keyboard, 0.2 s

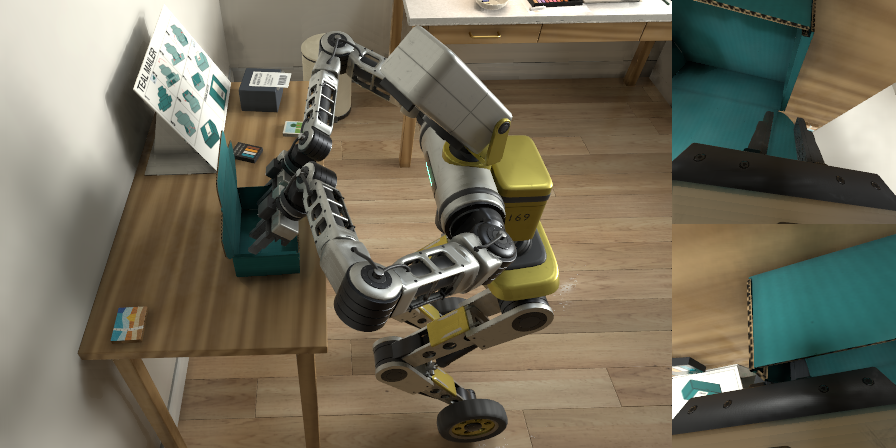R -181 952 966, -64 77 -5, 7 -1 -100, 14. L -169 869 757, -63 78 -3, 6 1 -100, 30. Base. Camera 985, 0 73 68, 100 0 0

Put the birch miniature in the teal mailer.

R> x6
